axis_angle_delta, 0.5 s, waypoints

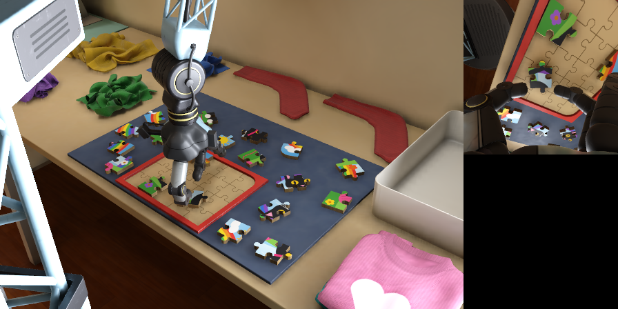R 461 -145 806, 2 -1 -100, 100 -9 2, 46, tips 0 -36 158, 30 123 159, 0 34 160, -30 125 157. Camera -423 -435 1520, 81 18 -56, 19 -98 -4

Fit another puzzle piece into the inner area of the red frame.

position: -0.1 -0.3 -0.4; rotation: 0.02 0.03 1.00 3.4; thumb: 0.0 -0.1 0.0; index: 0.0 0.3 -0.3; middle: 0.0 -0.1 0.0; ring: 0.0 -0.1 0.0
